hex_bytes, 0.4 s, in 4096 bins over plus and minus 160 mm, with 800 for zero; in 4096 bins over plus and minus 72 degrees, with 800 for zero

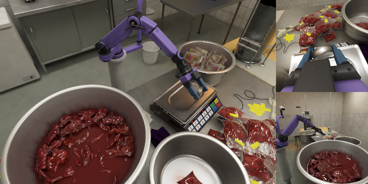R 317 647 604, 56 61 -57, -71 0 -70, 69. Camera 834, 0 73 69, 100 0 0

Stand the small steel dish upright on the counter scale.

7007E792D8008008004A9
